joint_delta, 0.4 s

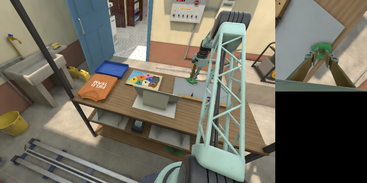R joints 40 66 62 0 52 57, 807 -646 59, 0 0 -100, 99 -11 0, 32. Torso joints 224. Base. Camera 57 186 826, 67 -21 -71, -30 -95 0

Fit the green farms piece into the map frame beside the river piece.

R499506501500491501500 B500500500
